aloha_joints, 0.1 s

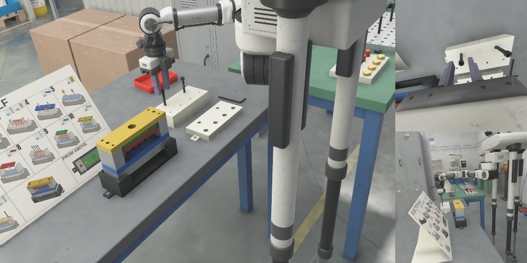R joints 69 89 -89 114 -91 92 -135, 679 -94 107, -1 0 -100, 0 -100 0, 32. Torso joints 669. Base. Camera -157 702 698, 55 -62 -56, -79 -61 -10
[1.207, 1.550, -1.554, 1.996, -1.582, 1.600, -2.357, 0.29, 0.669, 0.000, 0.000, 0.000]

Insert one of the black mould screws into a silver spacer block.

[1.209, 1.547, -1.560, 1.998, -1.587, 1.596, -2.357, 0.29, 0.669, 0.000, 0.000, 0.000]
